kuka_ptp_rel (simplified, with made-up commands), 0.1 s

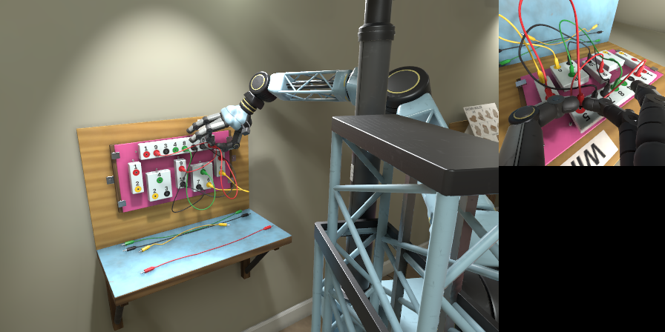R joints -76 54 68 66 -21 54 -74, -372 805 1062, -66 14 -74, -73 -38 57, 4, tips 0 -17 159, 30 94 176, 0 11 161, -30 94 176. Torso joints 336. Base. Camera -343 -390 1342, 8 95 -29, 100 -9 -1

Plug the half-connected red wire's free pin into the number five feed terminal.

PTP_REL {A1 0.51, A2 -0.31, A3 0.19, A4 0.78, A5 0.13, A6 -0.30, A7 0.06}
GRIP(0.0)
